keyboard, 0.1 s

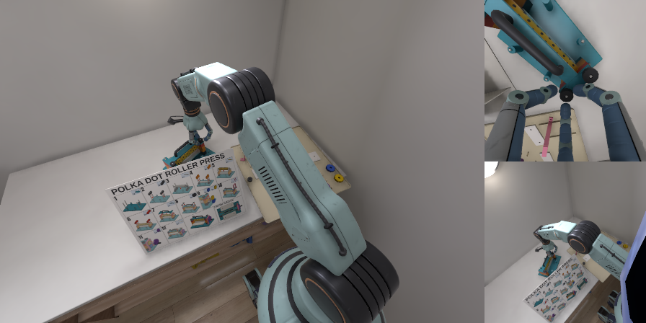R -186 613 561, 1 100 -1, 37 0 93, 29, tips 0 -23 146, 20 12 146, -19 12 146. Base. Head -26 54. Camera 732, 0 81 58, 100 0 0

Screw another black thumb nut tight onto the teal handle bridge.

> q1
